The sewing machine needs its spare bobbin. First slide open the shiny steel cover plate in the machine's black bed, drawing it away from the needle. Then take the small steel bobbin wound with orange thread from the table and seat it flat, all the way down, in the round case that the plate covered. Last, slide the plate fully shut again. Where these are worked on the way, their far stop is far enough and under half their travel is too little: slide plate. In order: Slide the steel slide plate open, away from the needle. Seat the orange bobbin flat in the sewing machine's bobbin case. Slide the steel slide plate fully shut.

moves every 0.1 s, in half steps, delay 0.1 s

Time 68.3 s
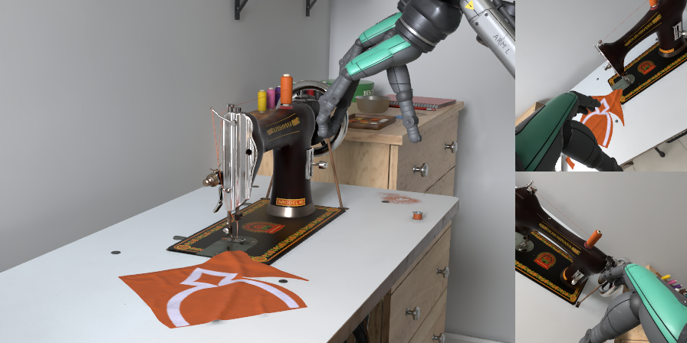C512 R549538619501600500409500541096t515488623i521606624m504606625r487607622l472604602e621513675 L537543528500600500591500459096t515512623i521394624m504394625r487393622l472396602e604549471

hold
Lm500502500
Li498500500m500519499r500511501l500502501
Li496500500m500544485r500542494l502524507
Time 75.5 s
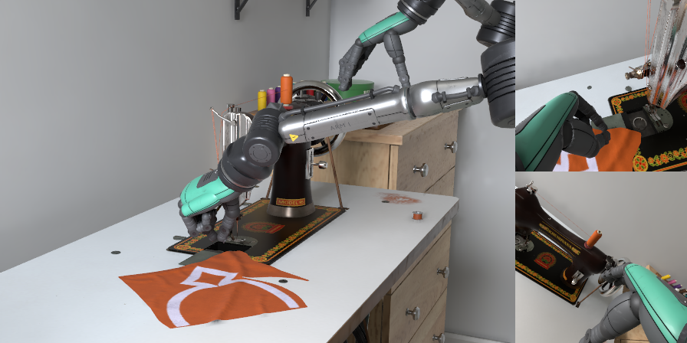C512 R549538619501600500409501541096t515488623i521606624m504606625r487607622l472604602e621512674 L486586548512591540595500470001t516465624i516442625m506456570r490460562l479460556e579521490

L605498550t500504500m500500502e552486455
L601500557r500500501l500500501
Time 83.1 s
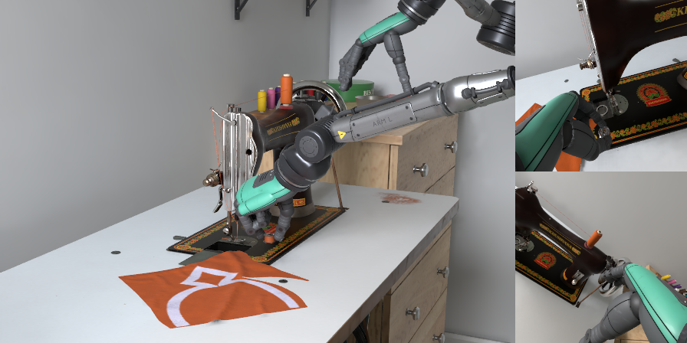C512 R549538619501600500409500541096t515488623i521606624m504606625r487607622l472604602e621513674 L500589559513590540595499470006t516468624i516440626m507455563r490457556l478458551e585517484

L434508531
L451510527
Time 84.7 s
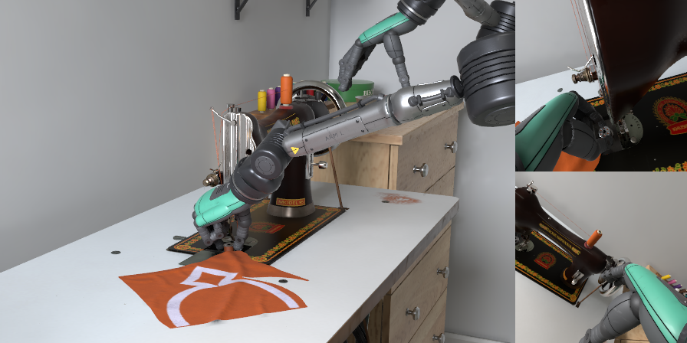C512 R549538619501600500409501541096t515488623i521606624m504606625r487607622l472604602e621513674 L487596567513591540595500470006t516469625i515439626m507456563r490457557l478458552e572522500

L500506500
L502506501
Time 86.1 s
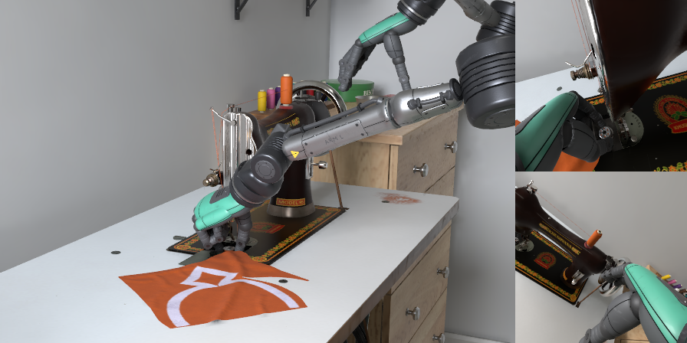C512 R549538619501600500409501541096t515488623i521606624m504606625r487607622l472604602e621513674 L487597567513591540595500470010t516472625i516438626m507456563r490457557l478458552e572523500

L503498500t500503500i500495500
L501496498t500501500i500496500m500500502r500501501l501501501
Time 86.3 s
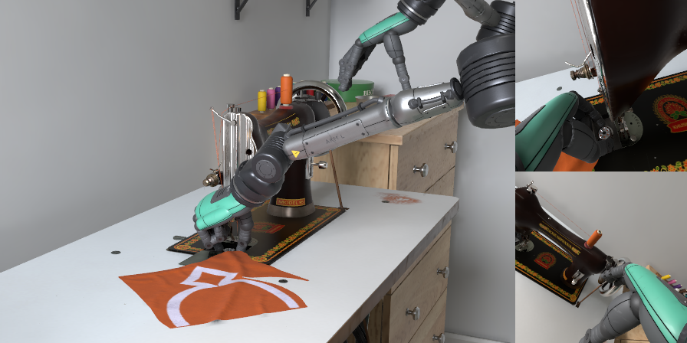C512 R549538619501600500409501541096t515488623i521606624m504606625r487607622l472604602e621513674 L487597567513591540595500470014t516474625i515435626m507456563r490457557l478458552e572523500

L500484497t499499500i500498500m500501505r500500503l500500501
L498472493t499495500i500504500m499501510r500502509l501503508
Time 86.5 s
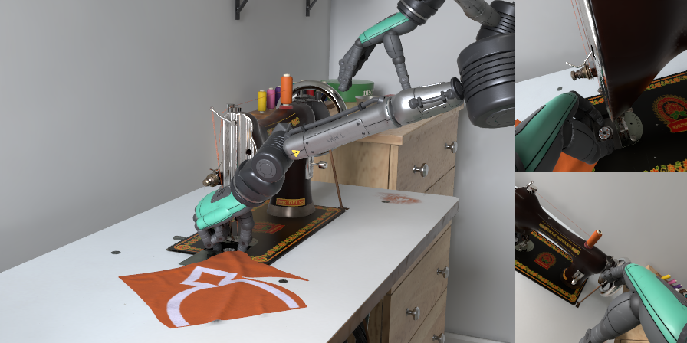C512 R549538619501600500409501541096t515488623i521606624m504606625r487607622l472604602e621513674 L487596567513591540595500470015t516475625i515433626m507456565r490458558l478459552e572523500

L488470474t499493500i500506500r500502508
L475476452i500506500
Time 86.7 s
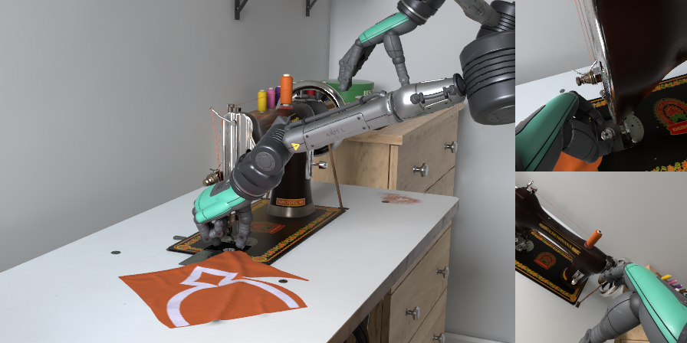C512 R549538619501600500409501541096t515488623i521606624m504606625r487607622l472604602e621513674 L487593566513591540595500470011t515472625i515434626m506457571r490459563l478461557e573522499

L459488434t500494500i501507500
L452498427t500495500i501507500m500500501
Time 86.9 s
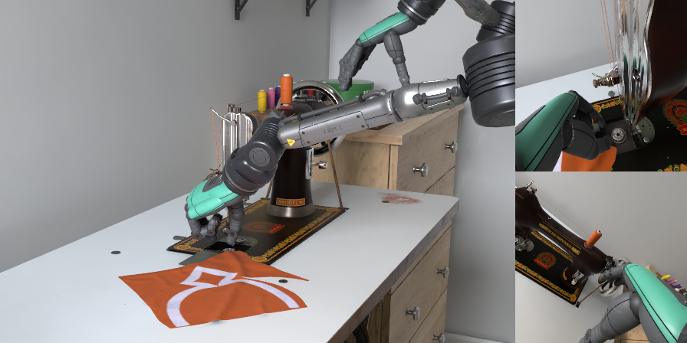C512 R549538619501600500409500541096t515488623i521606624m504606625r487607622l472604602e621513674 L483591560513591540595500470006t515468625i515438626m506457574r490460566l479461560e573522498

L458506441t500495500i501507500
L471508460t500495500i501507500
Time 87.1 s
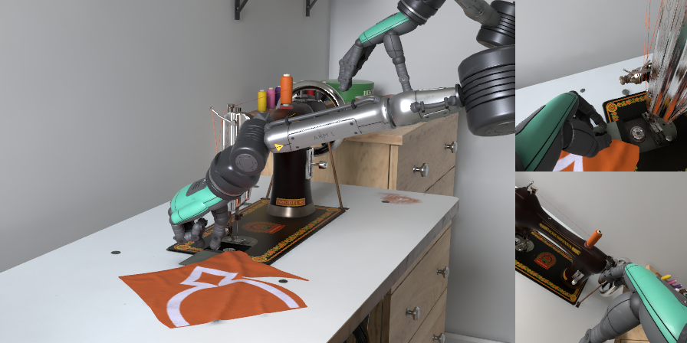C512 R549538619501600500409501541096t515488623i521606624m504606625r487607622l472604602e621513674 L478591552513591540595500470000t515465625i516443626m506457574r490460566l479461560e572526499

L487504481t500495499i501506499
L497500495t499494499i500504499
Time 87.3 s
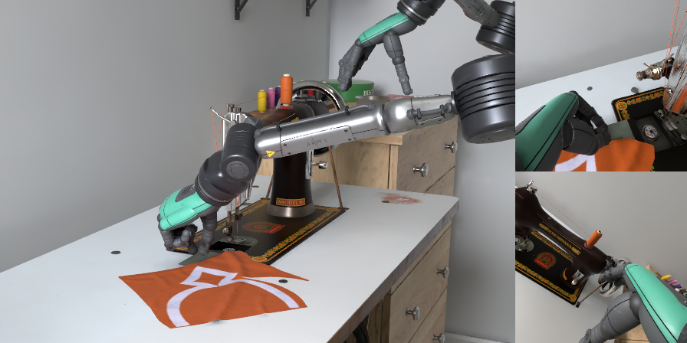C512 R549538619501600500409501541096t515488623i521606624m504606625r487607622l472604602e621513674 L475592549513591540595500470000t515462625i517447626m506457574r490460566l479461560e571528501

L500498500t500495498i500505498l500500499
Lt501485494i502516493m500500498r500500498l500499498
L500500500t501492497i502509497m500500497r500500497l501500497
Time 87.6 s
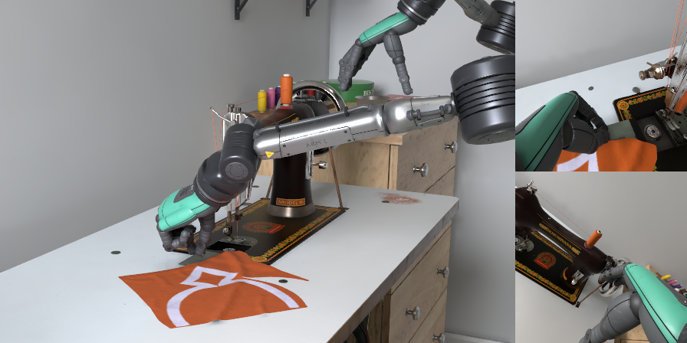C512 R549538619501600500409500541096t515488623i521606624m504606625r487607622l472604602e621513674 L475592549513591540595500470000t515460624i517449625m506457574r490460566l479461559e571529501

L500508500t501497499i501504499m500500497r500500497l501499497
L500516500t501498499m500500497r500500497
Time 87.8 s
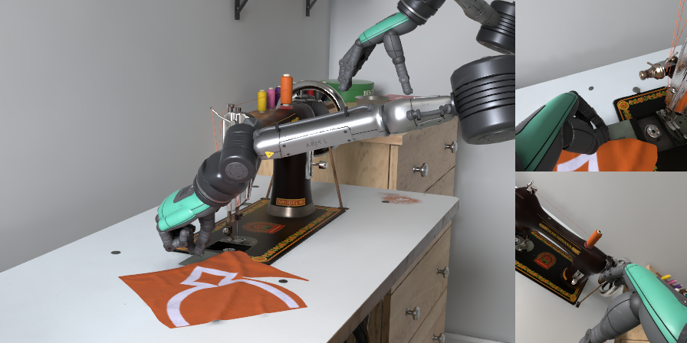C512 R549538619501600500409501541096t515488623i521606624m504606625r487607622l472604602e621513674 L475592549513591540595500470000t515459624i517449625m506457572r490460564l479461558e571529501

L500522500i501504499m501500497r500500497l500499498
L502522501r500499498
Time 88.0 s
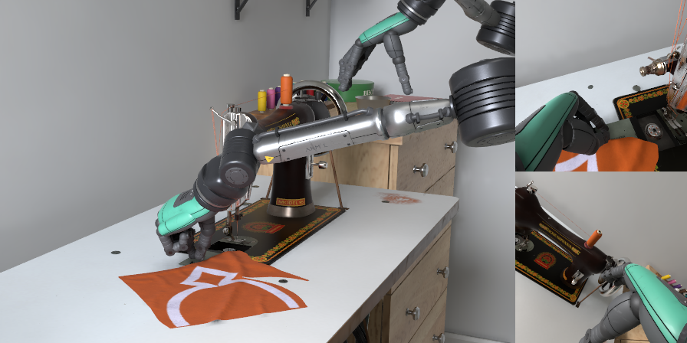C512 R549538619501600500409501541096t515488623i521606624m504606625r487607622l472604602e621513674 L475594549513590541595500470000t516460624i517449626m506457570r490460562l479460556e571529502

L507522511t501485494i503516493
L510520522t502473487i505529484m500499498r500499498l500500499
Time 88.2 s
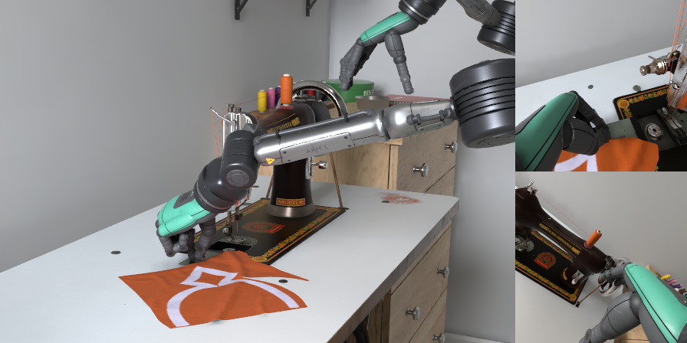C512 R550538619500600500409500541096t515488623i521606624m504606625r487607622l472604602e621513674 L475594549512590541595501470000t517459623i517449626m507457569r490459561l479460555e570530502

L514520533t504467482i508534479m500500497r500499498l500499498
L517520536r500499497
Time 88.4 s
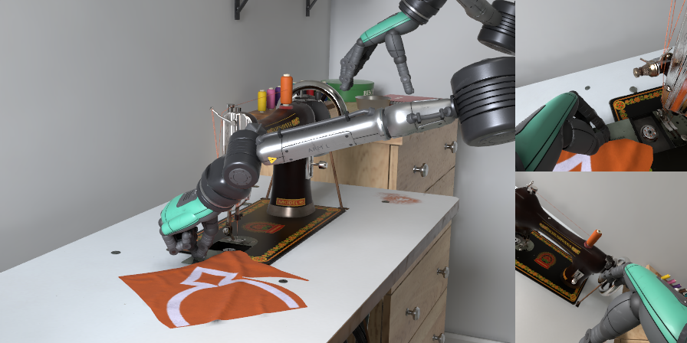C512 R550538619500600500409500541096t515488623i521606624m504606625r487607622l472604602e621513674 L476594552512590541595501470000t517459623i517450625m507456568r490459560l479460555e571529502

L519520537m500500497l500499498
L517520536t503468483r500499498l500499498
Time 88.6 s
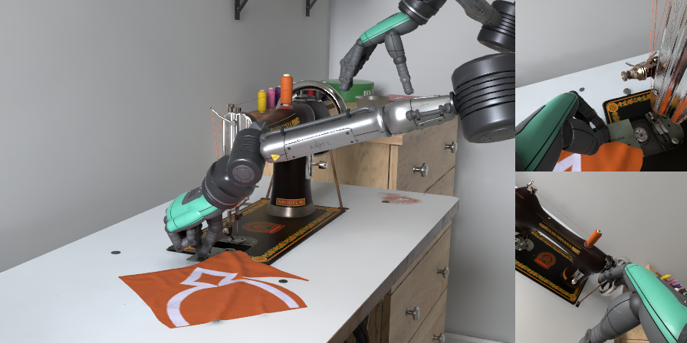C512 R550538619501600500409500541096t515488623i521606624m504606625r487607622l472604602e621513675 L477594555512590541595501470000t517458623i517450625m507456566r490458559l479459553e571528502

L515520531m500499498r499499498
L514520527m500499498
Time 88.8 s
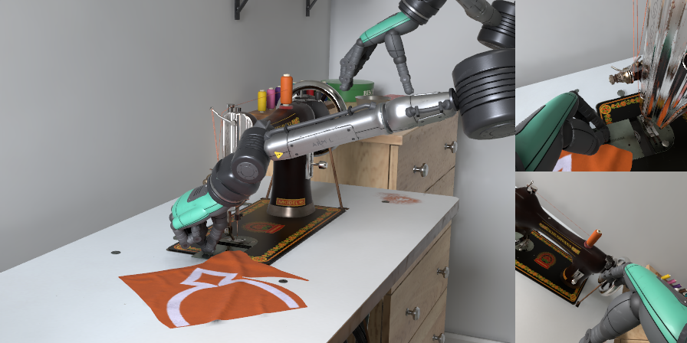C512 R550538619500600500409500541096t515488623i521606624m504606625r487607622l472604602e621513675 L479594559512590541595501470000t517458623i517450625m507456564r490458557l478458552e571527502

L512520523l500500499
L511520518
